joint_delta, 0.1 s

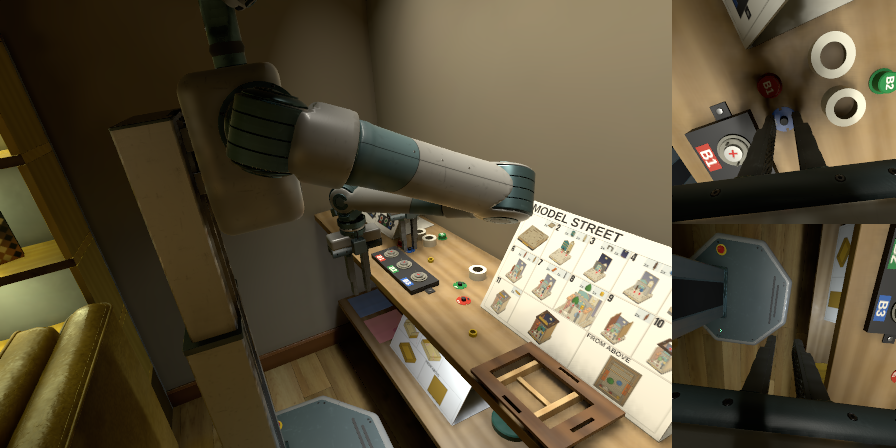R joints 67 6 -116 135 54 -88 44, 248 2 93, 0 0 -100, 100 0 0, 24. L joints 55 46 -88 104 -120 74 -36, 517 260 17, 0 0 -100, 99 -13 0, 24. Torso joints 831. Base. Camera 21 -786 652, 21 89 -41, 95 -29 -14

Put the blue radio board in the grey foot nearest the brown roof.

L500501500500501500499476 B500500500
